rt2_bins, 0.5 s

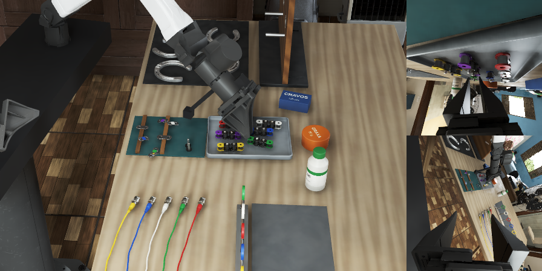R 218 -191 195, 67 53 -52, 73 -32 61, 75. L 631 76 30, 75 -20 -63, 11 98 -17, 20. Camera 835 -1192 1004, -19 77 -61, 97 24 0

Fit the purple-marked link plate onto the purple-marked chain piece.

0 128 128 128 128 128 128 0 62 132 160 149 125 123 185
